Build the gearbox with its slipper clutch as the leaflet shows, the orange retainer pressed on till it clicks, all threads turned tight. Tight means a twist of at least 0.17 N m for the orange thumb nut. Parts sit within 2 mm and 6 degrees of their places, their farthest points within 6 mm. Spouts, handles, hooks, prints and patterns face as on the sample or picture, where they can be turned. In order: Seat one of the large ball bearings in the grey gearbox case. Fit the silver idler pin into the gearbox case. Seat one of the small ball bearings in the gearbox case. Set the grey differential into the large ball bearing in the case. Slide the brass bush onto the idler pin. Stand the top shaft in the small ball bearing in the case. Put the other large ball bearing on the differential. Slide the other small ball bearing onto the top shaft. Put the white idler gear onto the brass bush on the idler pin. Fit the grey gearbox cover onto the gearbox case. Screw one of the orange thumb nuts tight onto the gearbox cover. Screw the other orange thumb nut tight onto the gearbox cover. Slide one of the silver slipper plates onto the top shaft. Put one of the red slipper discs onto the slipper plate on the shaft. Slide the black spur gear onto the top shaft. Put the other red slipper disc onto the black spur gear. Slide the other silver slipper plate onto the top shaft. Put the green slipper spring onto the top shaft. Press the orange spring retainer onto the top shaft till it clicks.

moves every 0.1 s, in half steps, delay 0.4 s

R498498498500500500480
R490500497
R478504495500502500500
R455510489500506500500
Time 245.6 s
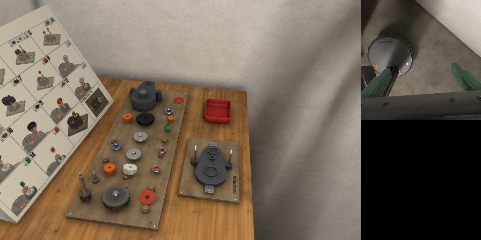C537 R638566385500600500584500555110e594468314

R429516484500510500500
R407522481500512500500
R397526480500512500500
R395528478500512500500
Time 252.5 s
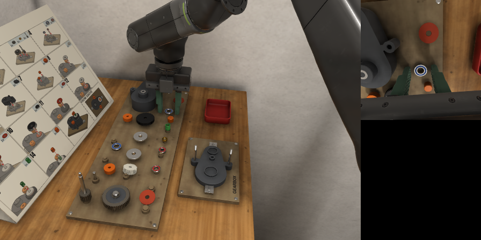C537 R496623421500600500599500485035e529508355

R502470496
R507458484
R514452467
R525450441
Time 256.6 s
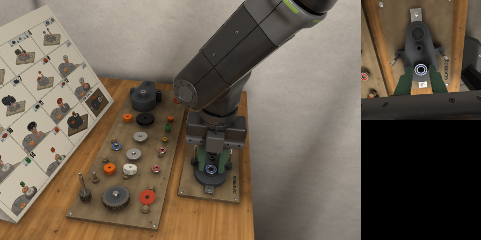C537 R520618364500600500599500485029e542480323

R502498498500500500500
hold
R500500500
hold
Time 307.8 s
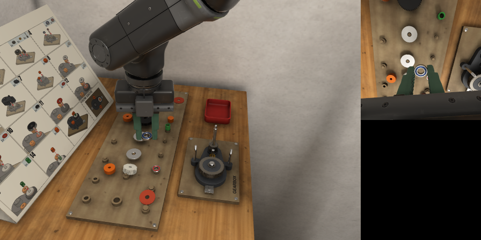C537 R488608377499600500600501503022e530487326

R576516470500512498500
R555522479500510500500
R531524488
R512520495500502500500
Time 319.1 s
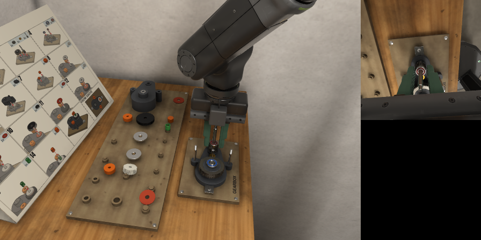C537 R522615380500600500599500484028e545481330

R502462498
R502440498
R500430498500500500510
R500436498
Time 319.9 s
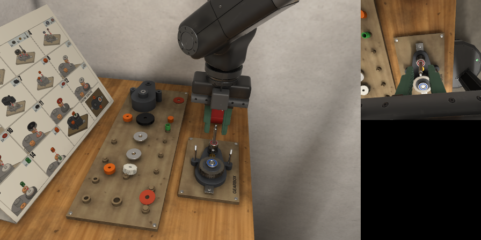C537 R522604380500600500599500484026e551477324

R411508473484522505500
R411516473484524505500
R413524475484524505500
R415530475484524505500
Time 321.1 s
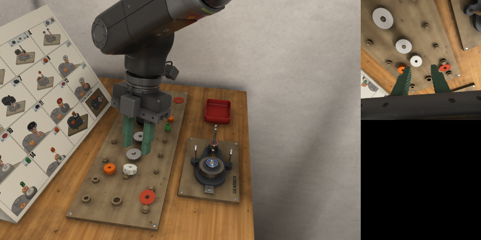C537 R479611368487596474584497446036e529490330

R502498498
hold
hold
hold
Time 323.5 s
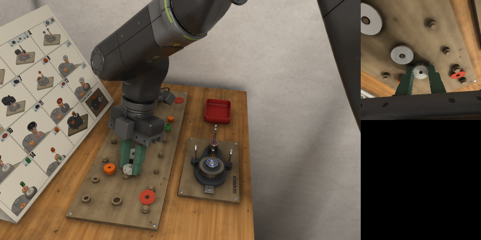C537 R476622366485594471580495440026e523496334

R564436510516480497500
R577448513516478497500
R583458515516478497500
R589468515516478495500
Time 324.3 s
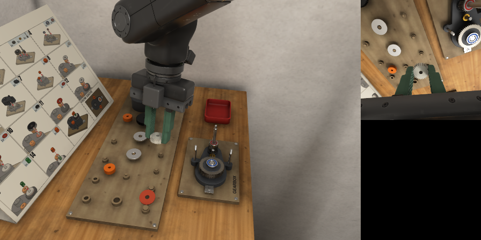C537 R496600369492599485592502460026e543479322

R560512508510486495500
R534532504506492496500
R512548501502496498500
R502554500
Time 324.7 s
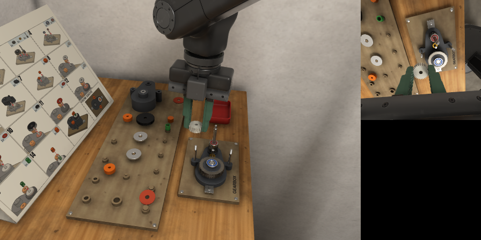C537 R513597373497600495596501473026e551475319

R502550498
R502536498
R500522500
R500510498
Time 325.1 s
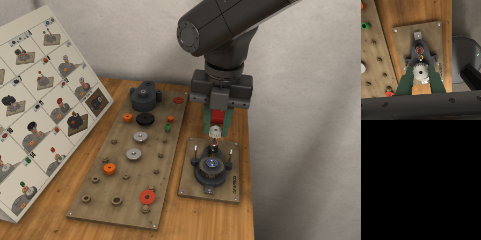C537 R521603374500600500598500481026e551475321

R502502498
hold
hold
R500500498
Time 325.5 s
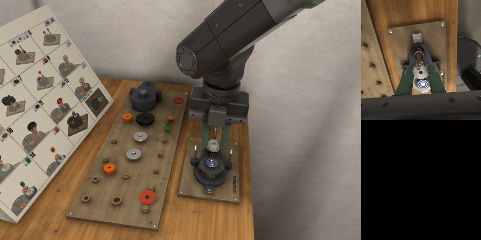C537 R521612374500600500598500481026e546479325

R500502500
R502504500
R502508500
R502512498
R502514498
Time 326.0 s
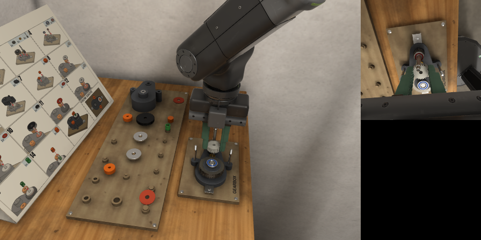C537 R521612374500600500598500481026e546479326

R502514498502500500500
R500514498
R500512498
R502506500
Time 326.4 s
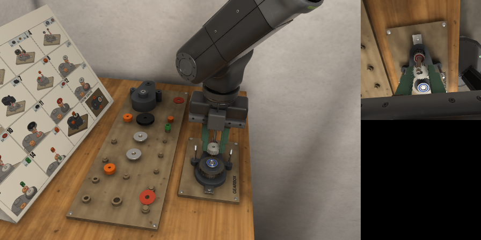C537 R521614374500600500598500481026e545480327

R502502500
hold
hold
R502498498
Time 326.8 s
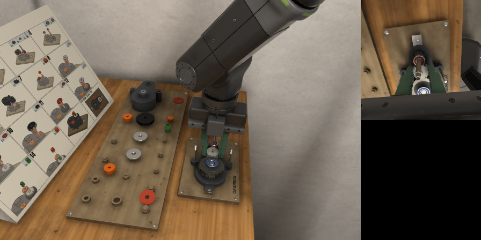C537 R521618374500600500598500481026e543481328

hold
hold
hold
R500500500500500500510
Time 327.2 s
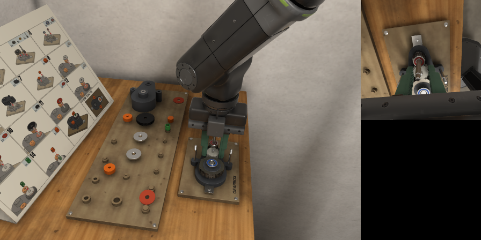C537 R521618374500600500598500481026e543481329

R500500500500500500508
hold
hold
R502498498
hold
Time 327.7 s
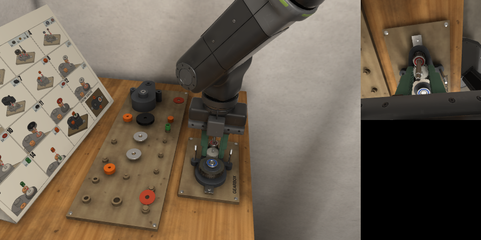C537 R521618374500600500598500481026e543481328

R502494498
R502486498
R502468498
R502444500
R502428500
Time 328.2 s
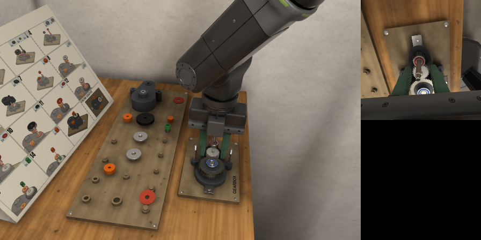C537 R521618374500600500598500481034e543481328

R502430498
R496444504500500500540
R485462521500500500540
R471476542500498500540
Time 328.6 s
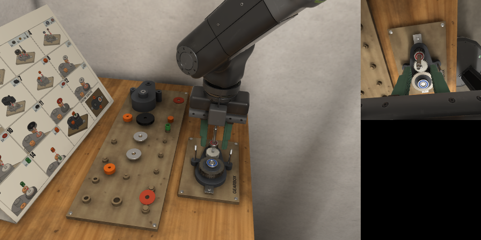C537 R521609374500600500598500481034e547478325

R458486564500498500540
R447494579500498500540
R443498585500498500532
R443500585
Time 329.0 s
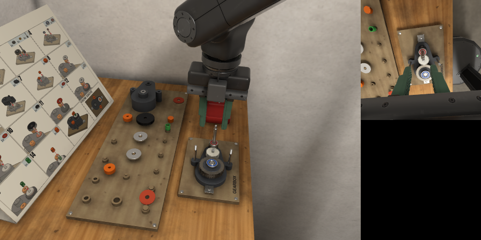C537 R519598377500600501598500481040e552474319

R445502585500498500500
R445504585
R443508585
R443512585502498502500
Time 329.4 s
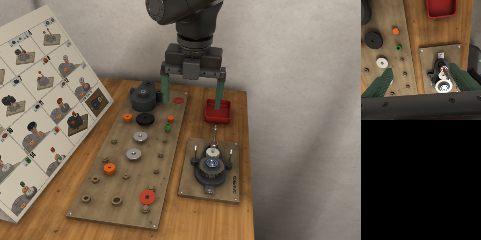C537 R507597395500600500598500482104e545481329

R445514585
R447518583
R449522577502498500500
R456526566
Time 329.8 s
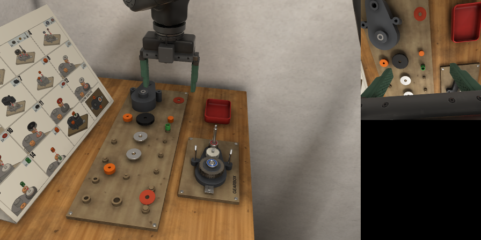C537 R495598413500600500599499483104e536492342

R467528548
R480528531500498502500
R491524514
R498516504
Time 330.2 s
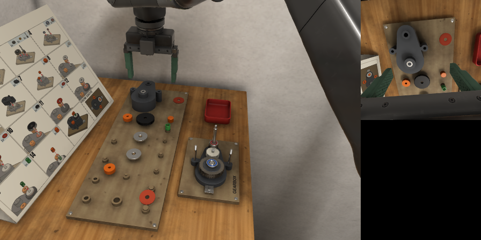C537 R483603431501600500599499485104e527509354

R500508498
hold
hold
hold
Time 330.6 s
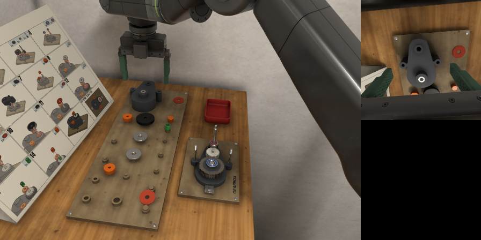C537 R479609437500600500599500486104e523521360

hold
hold
R502496498
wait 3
R500508498
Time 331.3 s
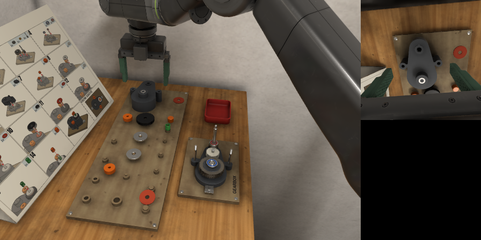C537 R479610437500600500599500486104e523521360

R500518498
R500530498
R500534498
R500534498
R502528498
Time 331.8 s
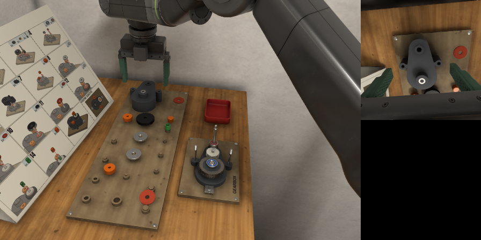C537 R479611437500600500599500486104e523521360

R502518498
R502510498
hold
hold
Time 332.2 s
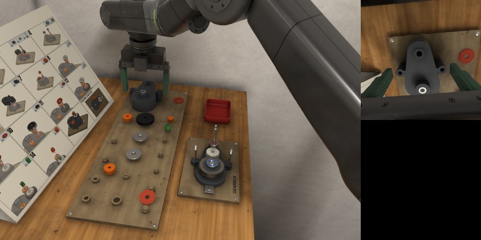C537 R479618437500600500599500486104e521524361

R502498500500500500478
hold
hold
hold
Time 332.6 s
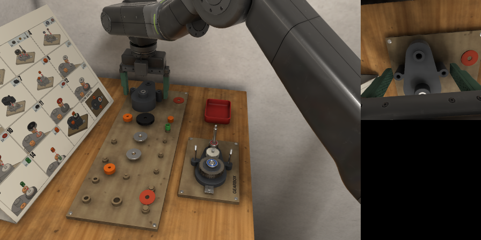C537 R479620437500600500599500486104e521526362

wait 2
R500496498
R500486498
R502470496
R511448483
R522430465
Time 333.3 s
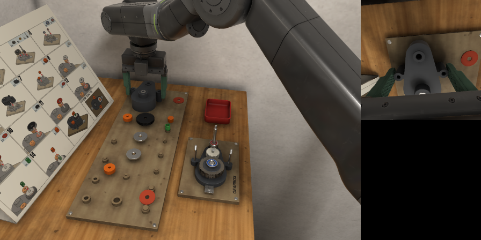C537 R479620437500600500599500486091e521526362

R537428444
R548440427
R553452417
R555462411
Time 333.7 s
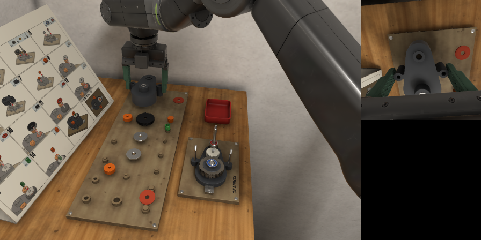C537 R481611434500600500599500486091e524517358

R559470409500502498500
R559474409
R559476409
R560480407
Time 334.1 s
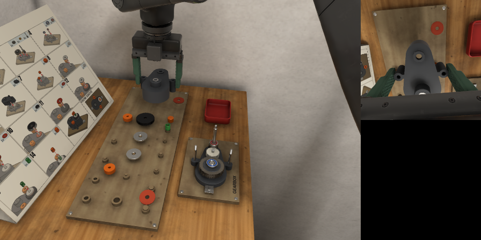C537 R490601419499600500599501486091e530501349

R560486407
R559490409
R557494413
R553498419
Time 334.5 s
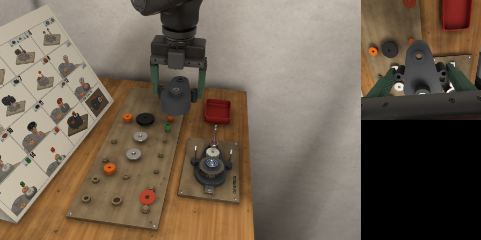C537 R503596399500600501599500485091e540486335

R542506434
R531514452
R515530475
R504540492
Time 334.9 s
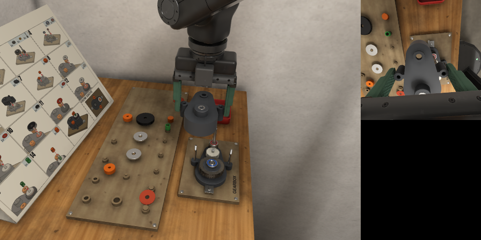C537 R515594380500600501599500485091e551475321

R500538500
R500524500
R502510498
hold
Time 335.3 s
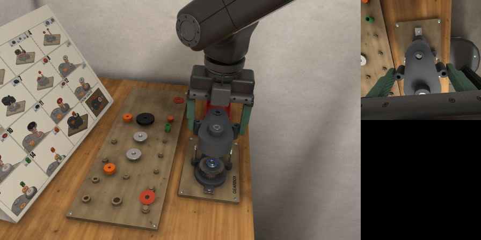C537 R521599371500600500599500485091e554473316

hold
hold
R502500500
R502502500
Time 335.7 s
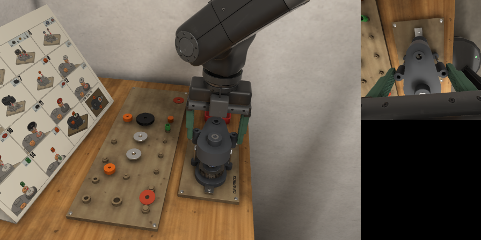C537 R521604371500600500599500485091e551475319

R502506500
R500508498500500502500
R500512498
R502516498
R502518500
R502520500
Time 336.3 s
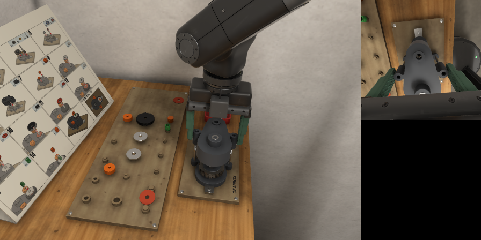C537 R521605372500600500599500485091e550475320

R500520498
R500520498
R502520498
R502520498
